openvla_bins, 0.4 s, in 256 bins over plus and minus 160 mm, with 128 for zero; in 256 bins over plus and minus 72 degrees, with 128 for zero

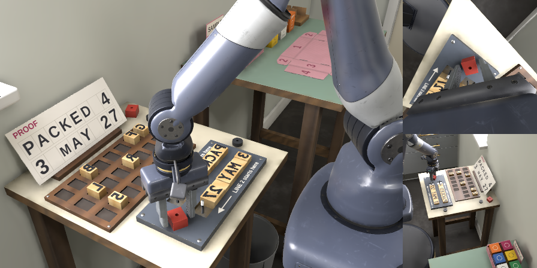R -46 154 780, 1 82 57, -90 26 -34, 44. Base. Camera 607, -1 -82 -57

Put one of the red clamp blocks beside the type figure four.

128 111 116 128 136 134 102 128 128 128
